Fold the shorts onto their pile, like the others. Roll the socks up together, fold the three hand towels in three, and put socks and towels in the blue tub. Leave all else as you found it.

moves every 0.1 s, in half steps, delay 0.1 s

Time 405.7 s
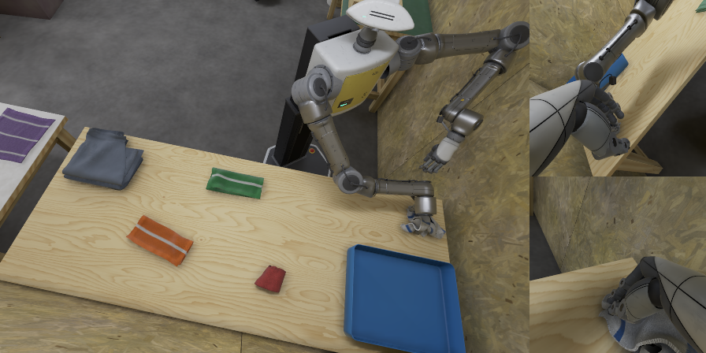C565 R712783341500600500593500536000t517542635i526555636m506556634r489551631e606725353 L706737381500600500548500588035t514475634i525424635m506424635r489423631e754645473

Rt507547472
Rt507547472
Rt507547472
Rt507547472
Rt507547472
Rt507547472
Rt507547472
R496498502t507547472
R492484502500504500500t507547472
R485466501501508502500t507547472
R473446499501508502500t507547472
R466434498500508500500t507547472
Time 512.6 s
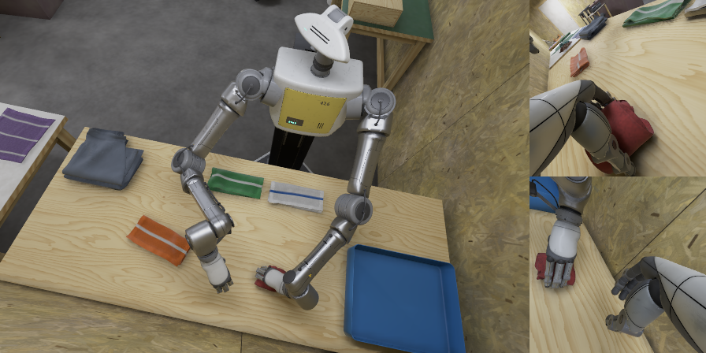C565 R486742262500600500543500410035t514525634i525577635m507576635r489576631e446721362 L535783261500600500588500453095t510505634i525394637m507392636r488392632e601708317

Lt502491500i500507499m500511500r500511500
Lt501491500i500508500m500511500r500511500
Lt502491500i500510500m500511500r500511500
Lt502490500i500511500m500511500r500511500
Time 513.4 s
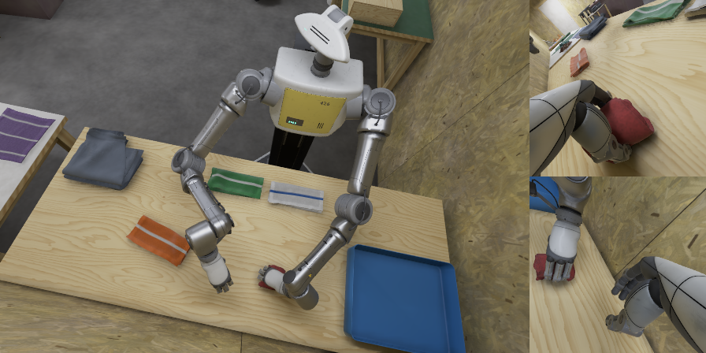C565 R486742262500600500543500410035t514525634i525577635m507576635r489576631e446721362 L535783261500600500588500453048t513483634i525418636m507420636r489419632e601708317

Lt501497500i500504500
Lt501496500
Lt500497499i500504499m500502499r500504500
Lt501492499i500506499m500504499r500507500
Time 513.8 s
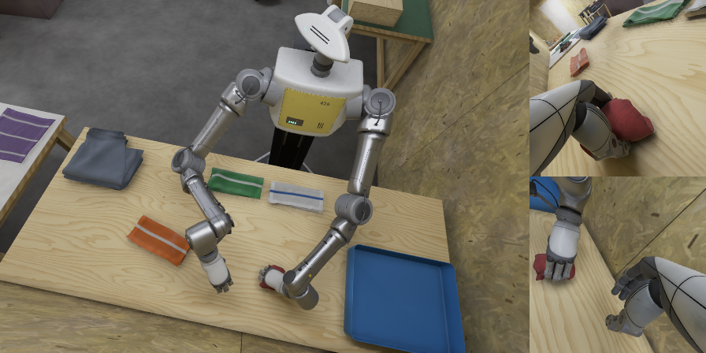C565 R486742262500600500543500410035t514525634i525577635m507576635r489576631e446721362 L535783261500600500588500453038t514477634i525423635m507423636r489423632e601708317

Lt501488498i499508499m500505499
Lt501490498
Lt500494499m500503500r500504500
Lt500498500i500502500r500504500
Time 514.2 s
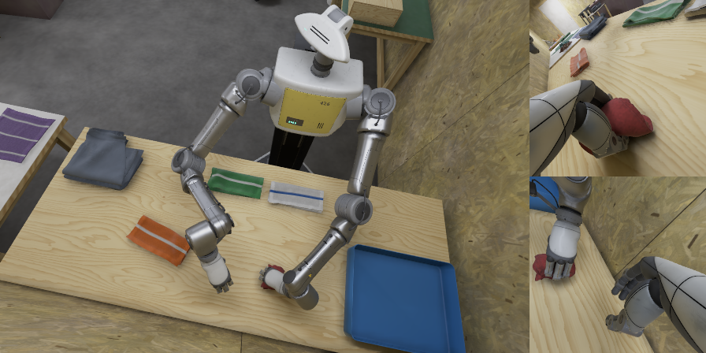C565 R486742262500600500543500410035t514525634i525577635m507576635r489576631e446721362 L535783261500600500588500453024t516469633i524429635m507427635r489429632e601708317

Lt499500500
Lt499501500m500501500r500503500
Lm500501500
Li500501500
Lt500500501
hold
Li501500500
Li500501500m500501500r500502499
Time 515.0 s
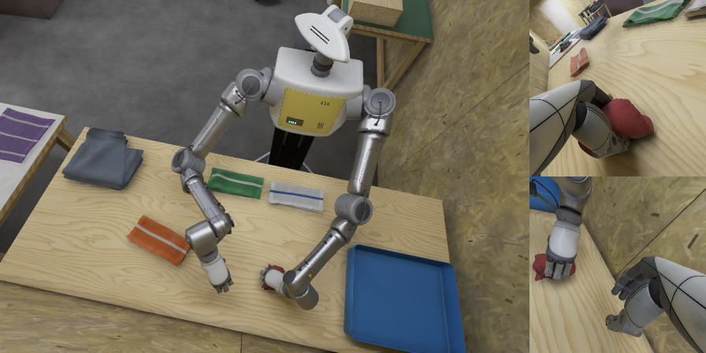C565 R486742262500600500543500410035t514525634i525577635m507576635r489576631e446721362 L535783261500600500588500453027t515472634i525430635m507429635r489434631e601708317

Li500501500
hold
Lm500501500
Lr500501500
hold
Lm500501500
Lr500501500
Lt500498500
hold
Li500502500r500501500
Lm500501500
Lt500498499
Lt500497499r500502500
Lm500501500
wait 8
L505486506
L507476506
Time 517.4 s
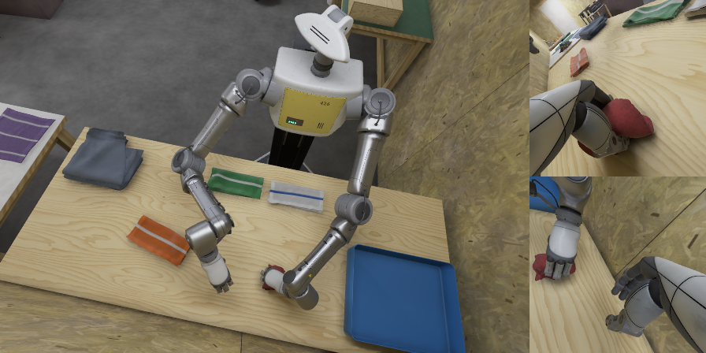C565 R486742262500600500543500410035t514525634i525577635m507576635r489576631e446721362 L535783261500600500588500453024t515471634i525430636m507431635r489437632e601708317

L509466505501498502500e519486489
L509456505501496502500
L510452502500492500500
L512454501500490500500
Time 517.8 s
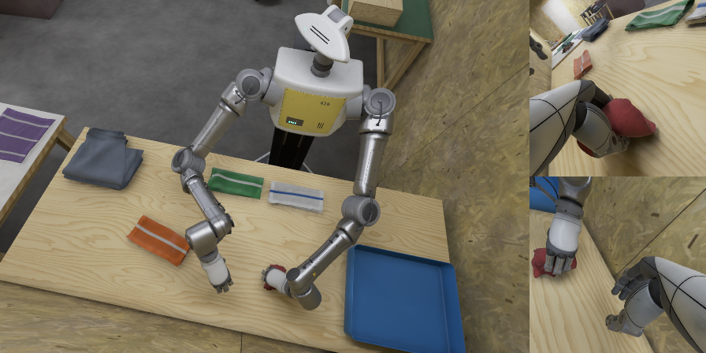C565 R486742262500600500543500410035t514525634i525577635m507576635r489576631e446721362 L536776261500600500589500454024t515471634i525431636m507431635r489437632e608707315

L513454500501492502500
L514456502501492502500
L510464502500494500500
L510472502500496500500
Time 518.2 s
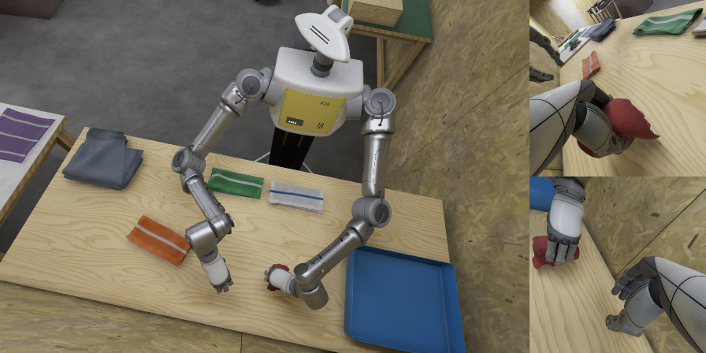C565 R486742262500600500543500410035t514525634i525577635m507576635r489576631e446721362 L538766261500600500592500460024t515471634i525431636m507431635r489437632e618705313

L505482502
hold
hold
hold
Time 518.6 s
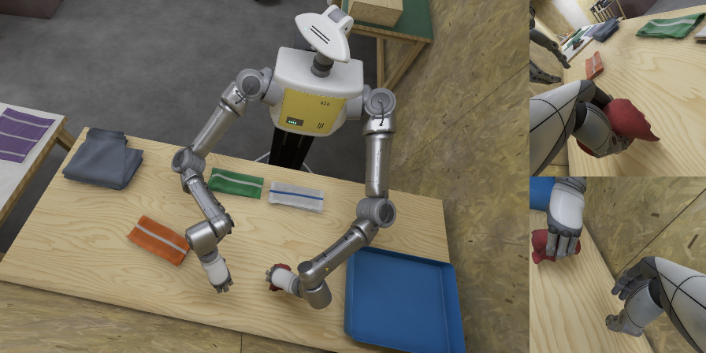C565 R486742262500600500543500410035t514525634i525577635m507576635r489576631e446721362 L539764261500600500592500461024t515471634i525431636m507431635r489437632e619704313

hold
hold
L503500501
L502500499
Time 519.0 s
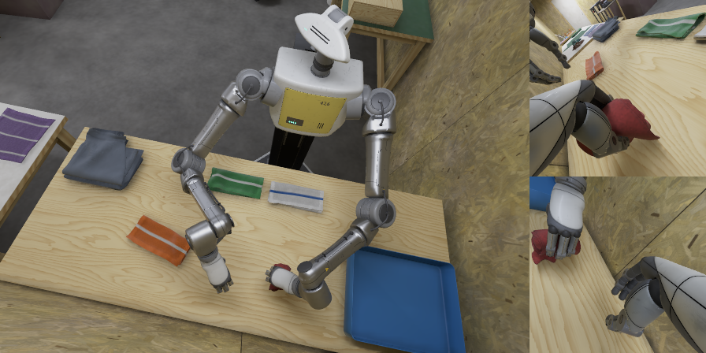C565 R486742262500600500543500410035t514525634i525577635m507576635r489576631e446721362 L539764261500600500592500461024t515471634i525431636m507431635r489437632e619704313

hold
hold
hold
hold
L510484502500494500500
